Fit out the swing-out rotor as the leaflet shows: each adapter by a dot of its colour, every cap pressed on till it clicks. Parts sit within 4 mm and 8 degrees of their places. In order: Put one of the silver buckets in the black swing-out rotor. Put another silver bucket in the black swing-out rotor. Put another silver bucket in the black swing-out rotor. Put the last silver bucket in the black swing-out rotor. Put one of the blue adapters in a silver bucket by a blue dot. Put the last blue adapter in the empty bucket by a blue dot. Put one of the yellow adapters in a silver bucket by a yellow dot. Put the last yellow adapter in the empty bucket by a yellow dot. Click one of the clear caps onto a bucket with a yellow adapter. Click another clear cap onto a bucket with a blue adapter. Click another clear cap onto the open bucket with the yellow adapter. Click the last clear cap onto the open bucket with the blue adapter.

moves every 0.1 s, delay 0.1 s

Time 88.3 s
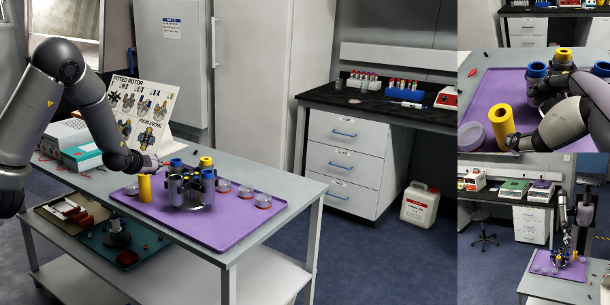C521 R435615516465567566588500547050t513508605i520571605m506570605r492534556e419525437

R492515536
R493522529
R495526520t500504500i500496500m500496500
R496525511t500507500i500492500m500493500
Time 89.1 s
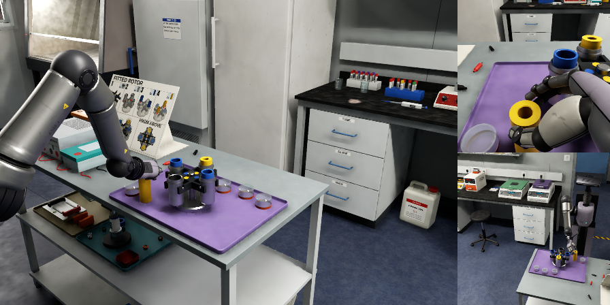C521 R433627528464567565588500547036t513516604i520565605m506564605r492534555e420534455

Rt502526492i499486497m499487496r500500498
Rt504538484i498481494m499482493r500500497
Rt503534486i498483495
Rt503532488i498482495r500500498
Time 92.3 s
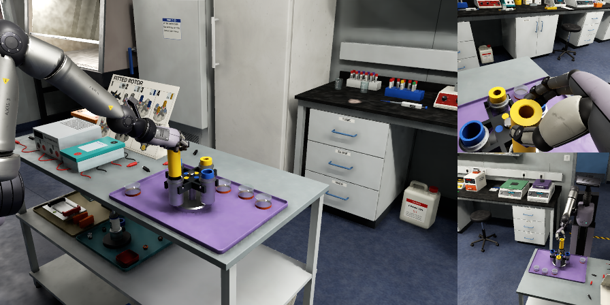C521 R459596512502572569600500497031t512518604i520561605m505562605r491537547e392518444

R499514500e503505511
R499520500t502515497e508506513
R499527500t501513497i499494498m499493498e512509517
R499533500t501512498i499495499m499494498e515512520
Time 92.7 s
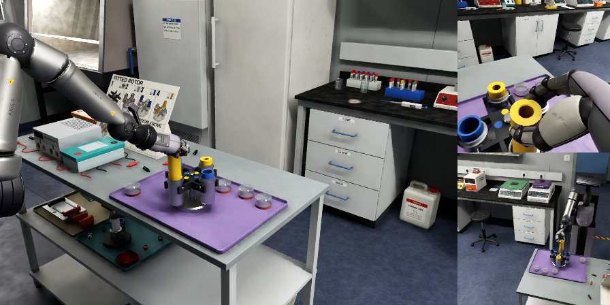C521 R459601512503572569600500497031t513518604i520560606m506561605r491537547e393520448

R499536500t501510498i500496499
R499532500t501511498i500495499
R499527500t501512497
R499519500t501513497i499494499
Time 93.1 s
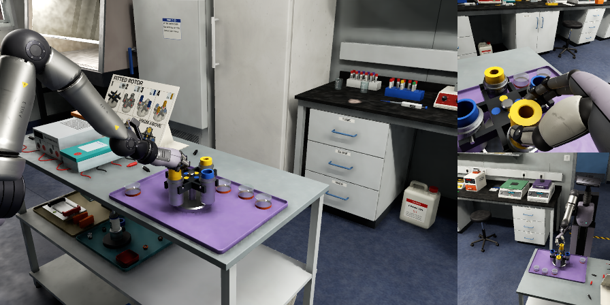C521 R459612512503572569600500497031t513517604i520561605m505561605r491537547e398524454

R499513500m500493498
Rt501515497i499493499m500492498
Rt501516497
hold
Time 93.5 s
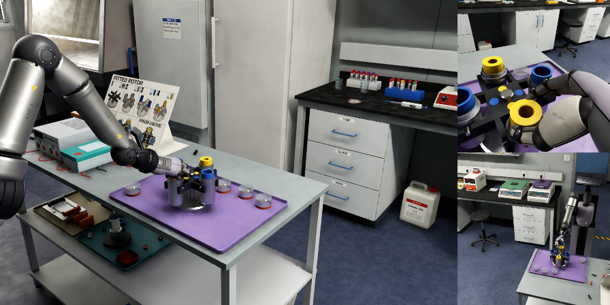C521 R459617512503572570600499497031t513518604i520561605m505561605r491537547e400526457

Rt501515497
Rt500512497i500494498m500493498
Rt500510498i500495499m500494499
Rt500507499i500497499m500496499
Rt500503500i499499500m500499500
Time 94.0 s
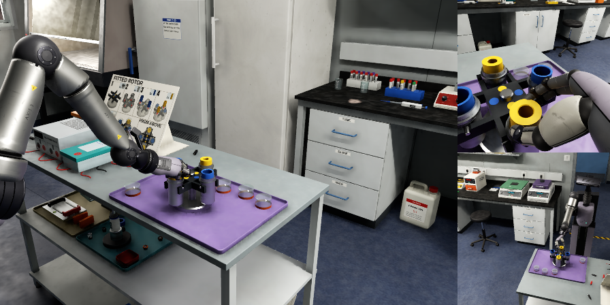C521 R459617512503572570600499497032t513517605i520561605m506561605r491537547e400526457

Rt500499500i499501500m500501500
Rt500499500i500502500m500502500
Rt500497500i500503500m499504500
Rt500496500i500504500m499505500
R499500500t500494500i500506500m499507500r500499504
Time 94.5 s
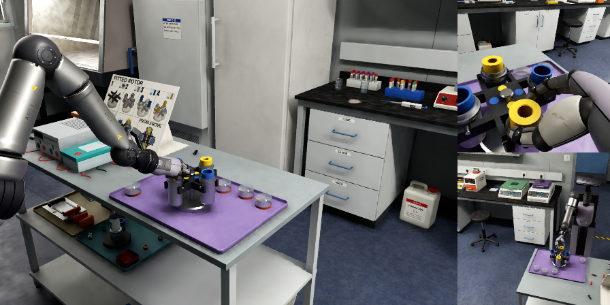C521 R459617512503572569600500497037t513515605i520564605m506564605r491537547e401526457

Rt500496500i500504500m500503500
Rr500499504
Rr501499504
Rr501499504
